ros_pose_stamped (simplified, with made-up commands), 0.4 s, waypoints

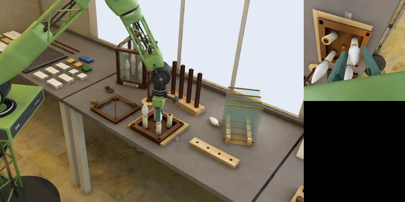R 793 133 110, 0 1 -100, -7 -100 -1, 41. Base. Camera 919 -1129 1029, -11 83 -54, 99 14 2
pose: {position: {x: 0.7929, y: 0.1335, z: 0.1103}, orientation: {x: -0.999, y: 0.036, z: -0.001, w: 0.004}}
gripper: {position: 0.0414}
base: {forward: 0.0000, left: 0.0000, turn_left: 0.000}

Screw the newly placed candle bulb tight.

pose: {position: {x: 0.7927, y: 0.1332, z: 0.1106}, orientation: {x: -0.962, y: -0.273, z: -0.003, w: 0.000}}
base: {forward: 0.0004, left: -0.0003, turn_left: 0.000}
